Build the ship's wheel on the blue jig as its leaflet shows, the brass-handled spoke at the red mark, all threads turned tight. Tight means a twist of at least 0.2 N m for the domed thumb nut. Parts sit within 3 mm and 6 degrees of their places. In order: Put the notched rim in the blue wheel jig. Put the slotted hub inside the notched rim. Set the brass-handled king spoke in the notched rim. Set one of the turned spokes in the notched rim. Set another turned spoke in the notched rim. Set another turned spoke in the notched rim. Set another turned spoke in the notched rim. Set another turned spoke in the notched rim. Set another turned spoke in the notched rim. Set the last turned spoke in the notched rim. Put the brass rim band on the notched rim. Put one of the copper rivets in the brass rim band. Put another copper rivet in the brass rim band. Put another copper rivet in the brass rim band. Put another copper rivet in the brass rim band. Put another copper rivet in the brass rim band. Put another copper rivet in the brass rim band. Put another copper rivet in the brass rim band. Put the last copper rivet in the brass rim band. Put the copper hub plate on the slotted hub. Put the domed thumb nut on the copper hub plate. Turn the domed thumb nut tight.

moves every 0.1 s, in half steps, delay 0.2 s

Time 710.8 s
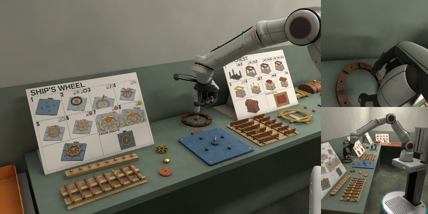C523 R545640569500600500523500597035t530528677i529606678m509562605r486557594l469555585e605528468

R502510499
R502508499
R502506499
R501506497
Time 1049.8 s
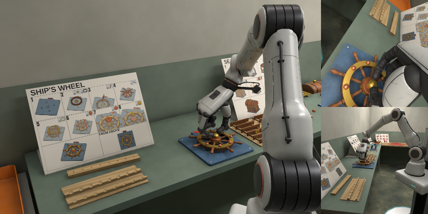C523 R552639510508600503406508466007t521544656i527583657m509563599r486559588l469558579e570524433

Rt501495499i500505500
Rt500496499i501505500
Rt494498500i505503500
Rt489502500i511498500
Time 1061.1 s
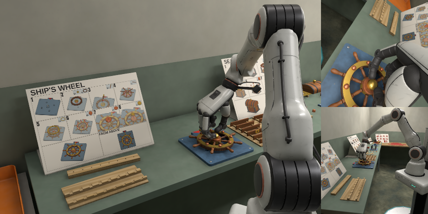C523 R552638510508600503406508466001t510549656i537579657m509563599r486559588l469558579e570523433

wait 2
Rt506506497
Rt503502498i500499498
Rt500497499i503503499
Rt500496500i503504500
Rt502495501i499506501
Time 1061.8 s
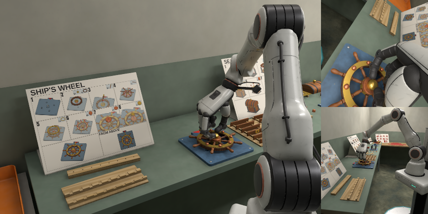C523 R552639510508600503407508465002t510548655i537580656m509563599r486559588l469558579e570524433

Rt507494501i493506501
Rt511495500i489505500
Rt511496500i490503500
Rt499501500i502500500m500500501r500499501l500499501
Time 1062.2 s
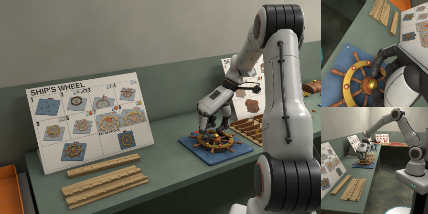C523 R552639510508600503406508466011t513543656i535586657m509563599r486559588l469558579e570524433

Rt501502499i499502500m500499505r500498504l500500502
Rt503502499i497503500m500499507r500498505l500500502
R501500497501500502500i494502500l500500502
R502502499498500510500l500499502
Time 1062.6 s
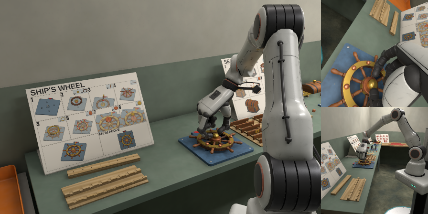C523 R552639510508600503406508466013t520541655i529590657m509562602r486558591l469557581e570524433

R504504500494500516500
Rl501499501
Rl501499501
R498498496500500500500l501499501
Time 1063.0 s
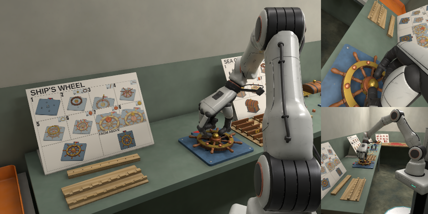C523 R553639510500600501406501466014t524542655i524591657m509562606r486557593l469556583e572525435

hold
Rt500503500i500497500
Rt500505500i500495500
Ri501495500
Rt500498500i501494500
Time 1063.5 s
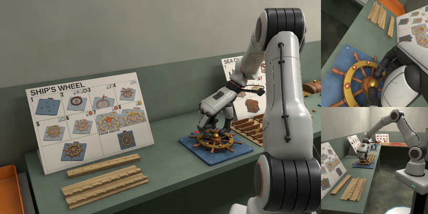C523 R553640510500600500406500466013t524542655i524591657m509562605r486557593l470555584e572526435

R499498498t500498500i501494500
Rt500502498i500497498
Ri500497497m500500498r500500498l500500499
Rt501506499i501496498m500500496r500501497l500501498
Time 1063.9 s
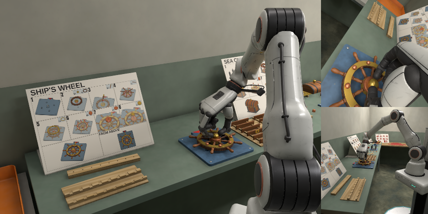C523 R553639510500600500406500466009t524543655i525585658m509562605r486557593l470555584e572526435

Rr500501497l500501497
Rt501504499m500500497
Rr500500499l501500499
Rt500503499i500496499
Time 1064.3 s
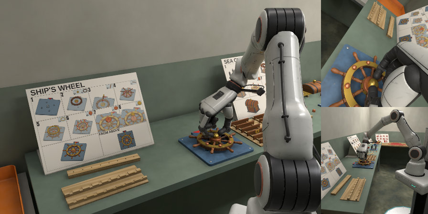C523 R553639510500600500406500466008t524545654i526585656m509562603r486557591l469556583e572526435

R501502497t500501500i500499500m500500501l500500501
Rt500499500i500501500
Ri500502500
R501502497498500501500t500497500i500502500
Rt500497500i500503500
Rt500496500i500503500
Rt500499500
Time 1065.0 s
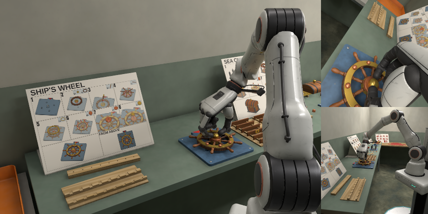C523 R553640510500600500406500466010t524544655i526587657m509562602r486558590l469556582e573526436

Rt500506500i499497500m500500504r500499504l501499503
Rt500508500i499495500
Ri500495500
Rt501502499i501497498
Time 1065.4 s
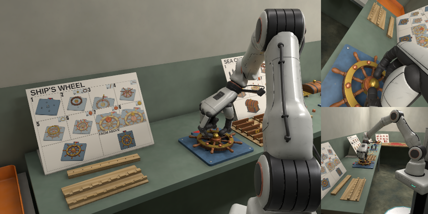C523 R553640510500600499406499466014t524541655i526590657m509562602r486558590l469556582e573526436

Rt501502498i501496497m500500498r500501498l500500498
Rt501504498i501495498m500500497r500501497l500501497
Ri500496499m500500496r500501497
Rr499500498l501500498
hold
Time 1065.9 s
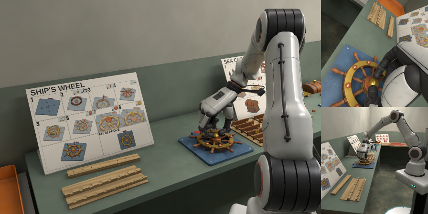C523 R553640510500600499406499466008t525545654i525586656m509562603r486557592l470556583e573526436

Rt500503499i500498499r500500499l500500499
R499500498502500499500t500501500i500499500r501500500l500500501
Rt500499500i500501500m500500501
Rt500498500i500501500r500500501
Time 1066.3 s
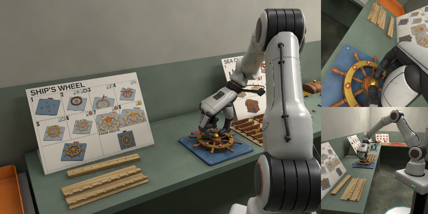C523 R553640510500600500406500466007t524545655i525586656m509562601r486557590l470556581e573526436

R500502500t500498500i500502500
Rt500497500i499503500
R499500498t500497500i499503500
Rt500498500
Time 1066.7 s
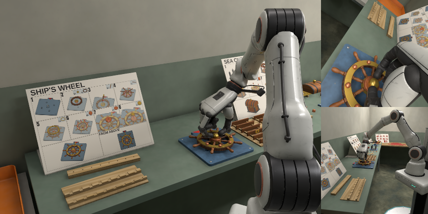C523 R553640510500600500406500466010t524543655i525588657m509562602r486557591l470556582e573526436

Rt500505500i500497500m500500504r499500503l500500502
Rt500507500i501495500
Ri501495500
Rt500502499i500497499m499500500
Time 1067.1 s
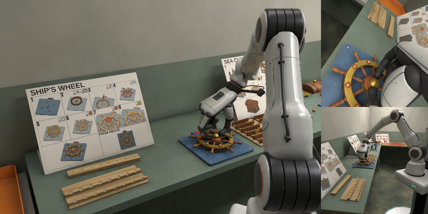C523 R553640510500600500406500466012t524542655i525590657m509562603r486557591l470556583e573526436

Rt501509495i501491495m500500496r500500497l501500497
Rt502516492i503484491m500499495r500500496
Rt502518491i503483490m500500495r500500496l501501496
Rt502519491i503482491m500500495r500500496l501501496
Rm500500495r500501496
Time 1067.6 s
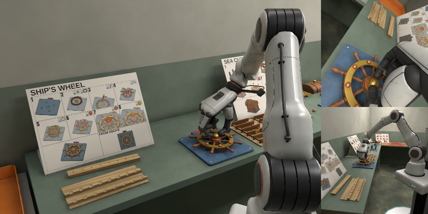C523 R553640510500600500406500466007t525546654i525586656m509561602r486557591l470556582e573526436

Rm500500496r500501496l501501497
Rt502515493i503486493m500500496r500501496l500501497
R499498498500502500500t501511496i502490496m500500496r500501496l500501497
R499498498500512500500t501508497i502492497m500500496r500501496l500501497
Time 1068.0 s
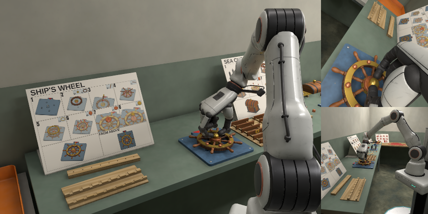C523 R553640510500600500406500466007t524546655i525586656m509561596r486558586l470557578e573526436

R499498498500522500500m500501496r500501496l500501497
R499498498500526500500t501509496i501492496r500501497l500501497
R499498498500528500500t502510496i501491496m500502498r499502498
R499498498503528501500t503511495m500502499
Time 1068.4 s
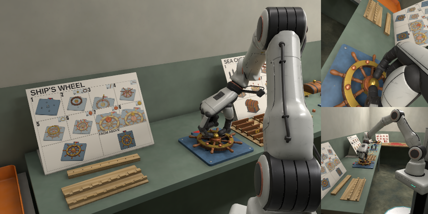C523 R553640510500600500403500474007t524546655i526586656m509562591r486559581l469559574e573525434

R501500497503526501500t503509496i501493497r499502499
R501500497500526500500t504511495i501491496
R501500497500528500500t504513495i501489495r500501500
R502500499502528499500t505515494i502487494
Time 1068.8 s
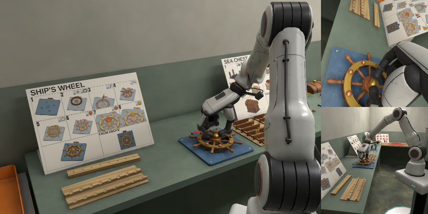C523 R553640510500600500400500495008t522546655i526586656m509564589r485560579l469560572e574522429

R501500497502528499500t505517493i503486493
R499500498502528499500t505518492i503484492
R502500499503528501500t506519491i503483491
R502500499503526501500
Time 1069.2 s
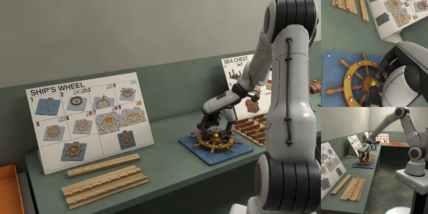C523 R553640510500600499401500516008t522546655i526586656m509564589r486561579l469560572e573519425

R500500500500526500500
R500500500500520500500
R499500498502514499500
R499500498502510499500
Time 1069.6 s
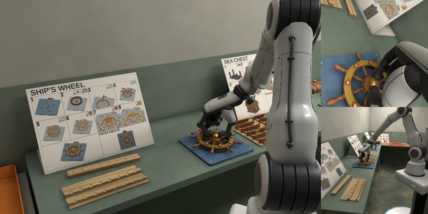C523 R553640510500600500406500535008t521546655i526585656m509564589r486561579l469560572e573516420

R499500498500510500500
R502500499500510500500t508520491
R501500497500510500500
R499500498502510499500
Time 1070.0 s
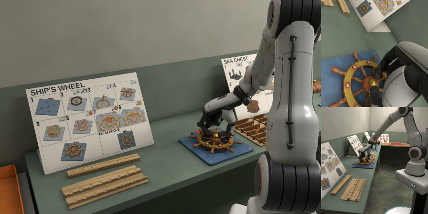C523 R553640510500600500409500542008t521546655i526585656m509564589r486561579l469560572e573515418

R499500498502510499500
R499498498500500500500
Rt509520490
hold
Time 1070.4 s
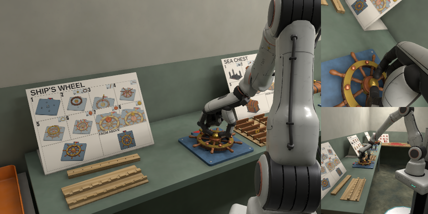C523 R553640510500600500413500549008t521546655i526585656m509564589r486561579l469560572e572514416

hold
hold
R499498498500510500500
R499498498500520500500
R501500497500524500500
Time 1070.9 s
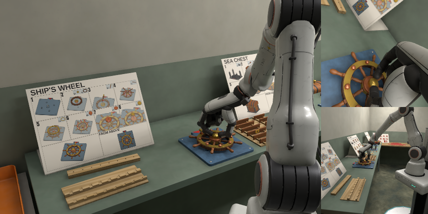C523 R553640510500600500412500547007t521546655i526585656m509564589r486561579l469560572e572514417

R501500497500524500500t510520490i503484492
R500500496502516499500
hold
R498500496
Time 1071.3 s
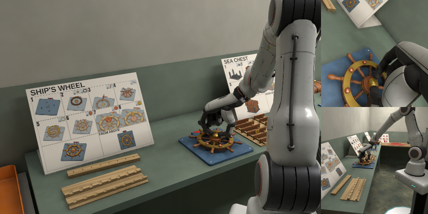C523 R554640510500600499419500559008t521546655i526585656m509564589r486561579l469560572e572513413

hold
R498500496500504500500
R498500496500512500500
R498500496500520500500
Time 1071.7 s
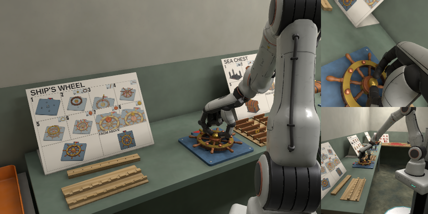C523 R554640510500600500421500561007t522546655i527585656m509564589r486561579l469560572e571513412

R498500496500524500500
R498500496500522500500
R498500496500514500500t511520489
hold
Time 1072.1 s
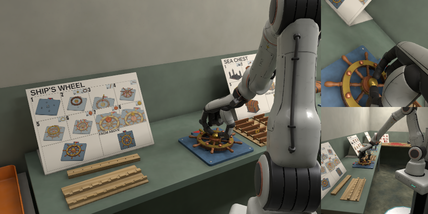C523 R554640511500600500429500570007t522546655i527585656m509564589r486561579l469560572e571512410

hold
hold
R499498498500500500500
hold
hold
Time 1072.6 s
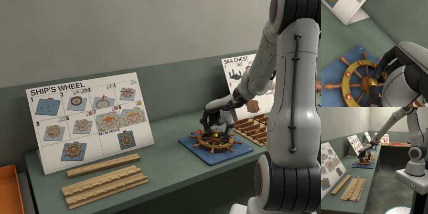C523 R554639511500600500432500573007t522546655i527585656m509564589r486561579l469560572e570511409

hold
Rt509519491i502486494
Rt504509496i500494497
Rt500499500i499500500
Ri500501500
Rt500498500i500502500
Rt500497500i500503500
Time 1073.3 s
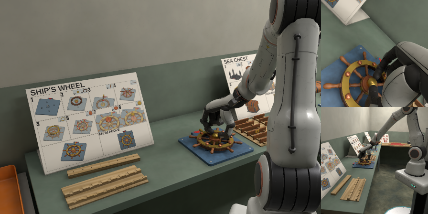C523 R554639511499600500432500573008t524546655i526585656m509564589r486561579l469560572e570511409

R499500498t500495500i500504500
Ri499505500m500498507r500498506l501498505
Rt501498500m500497510r501498505l500498504
Rt501500500m500498512r501497510l500497508
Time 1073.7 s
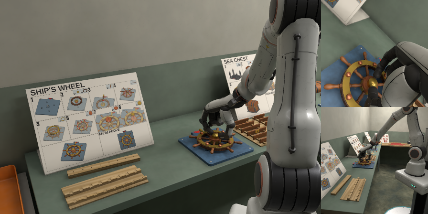C523 R554639511499600500432500574013t523543655i526588656m509564589r486561579l469560572e570511409

Ri499500500m500500509r500499506l500499505
Rt500501500m500501506r499500505l501500504
Rr499500503l501500502
Rr500500503l501500502
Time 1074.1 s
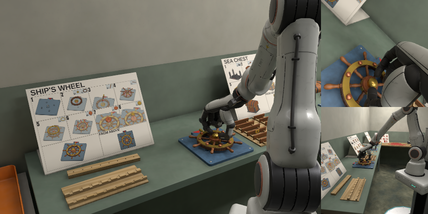C523 R554640511500600500432500574015t524541655i525592656m509561603r486558589l469556580e570511409

Rm500500501l500500502
Rt500499500i500501500r500499502l500500502
R498486496502502499500t499493500i499507500
R495466494l501499501
R496438491l501499501
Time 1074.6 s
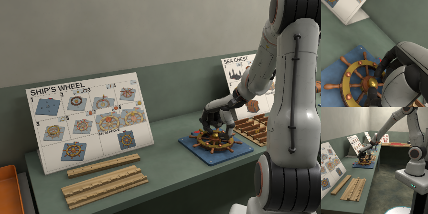C523 R554639511500600500432500574014t524541655i525592656m509562605r486558593l469557583e570511409

R500412491
R508394483
R514388474
R519408465
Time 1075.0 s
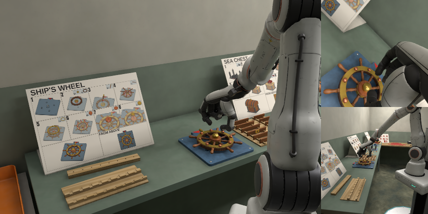C523 R554627509500600501433499574025t523535655i524599656m509562605r486557594l470555585e569509400

R522444461
R516476473496500500500
hold
hold
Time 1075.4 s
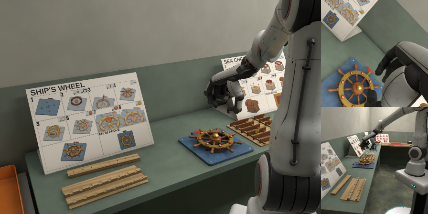C523 R557608502500600502433499574025t523534655i524599656m509562605r486557594l470555585e568507385

hold
hold
hold
hold
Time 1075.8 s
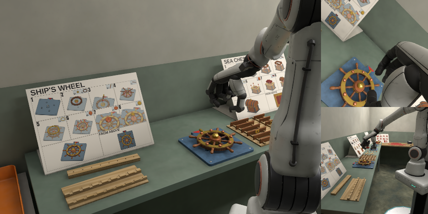C523 R558607501500600500433500574025t523534655i524599656m509562605r486557594l470555585e567507385

hold
hold
hold
hold
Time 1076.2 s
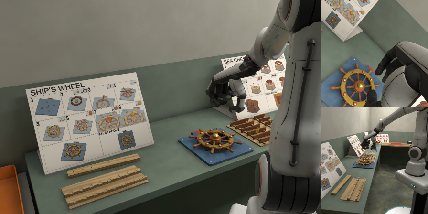C523 R558607501500600500433500574025t523534655i524599656m509562605r486557594l470555585e567507385

hold
hold
hold
hold
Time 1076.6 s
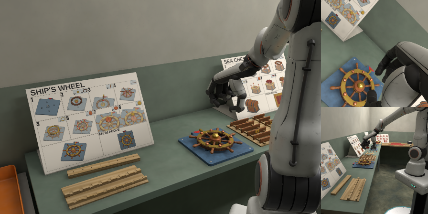C523 R558607501500600500433500574025t523534655i524599656m509562605r486557594l470555585e567507385

done
